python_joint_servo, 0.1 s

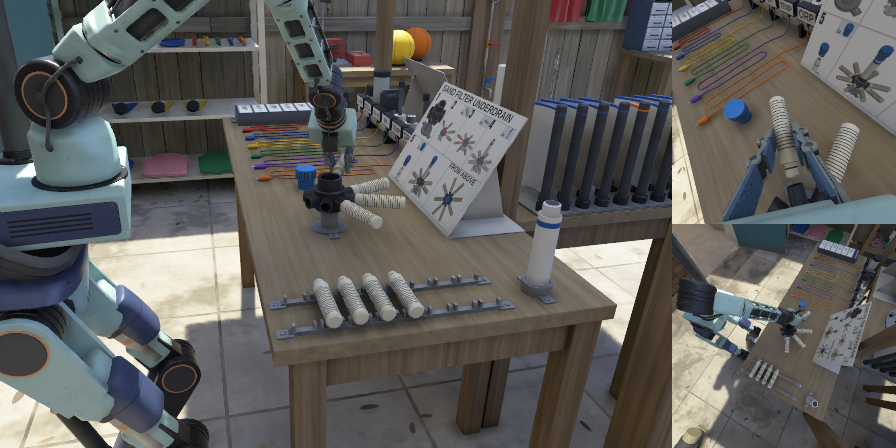R joints 25 48 42 111 25 9 96, 571 220 114, 31 56 -77, 87 -49 0, 26. Torso joints 343. Base. Camera 160 -967 534, 29 86 -42, 95 -31 2
arm.servo_j([0.442, 0.844, 0.739, 1.935, 0.431, 0.150, 1.667])
arm.gripper.move(0.026)
torso.move(0.343)
base.move(0.000, 0.000, 0.000)

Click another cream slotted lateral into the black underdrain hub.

arm.servo_j([0.448, 0.920, 0.743, 1.922, 0.406, 0.127, 1.617])
arm.gripper.move(0.000)
